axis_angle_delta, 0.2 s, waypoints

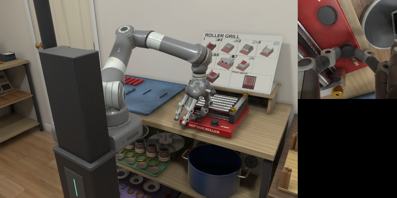R 391 -228 74, 0 -1 -100, -90 44 -1, 25, tips 0 -25 175, 30 103 173, 0 23 177, -30 98 175. Base. Camera -592 -725 620, 72 58 -39, 61 -79 -5

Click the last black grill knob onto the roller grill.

position: 0.0 0.0 -0.7; gripper: 1.0; thumb: 0.0 2.2 -0.9; index: 0.0 0.6 -0.4; middle: 0.0 -3.5 -1.7; ring: 0.0 0.0 0.0
base: 0.0 0.0 0.0
